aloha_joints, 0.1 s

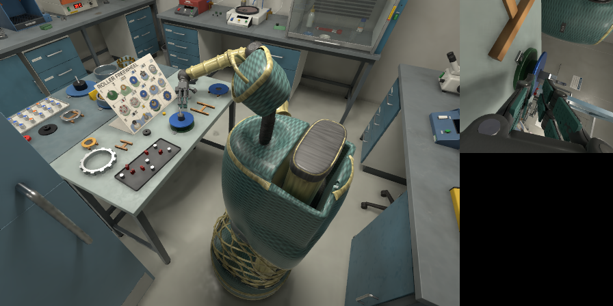R joints 117 45 43 87 5 -92 -26, 690 -210 66, -60 76 -25, -16 19 97, 17. Torso joints 464. Base. Camera -163 536 837, 38 -56 -74, -82 -57 2
[2.041, 0.785, 0.750, 1.520, 0.092, -1.602, -0.460, 0.15, 0.464, 0.000, 0.000, 0.000]

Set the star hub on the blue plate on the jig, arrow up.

[2.096, 0.781, 0.733, 1.504, 0.044, -1.601, -0.435, 0.15, 0.464, 0.000, 0.000, 0.000]
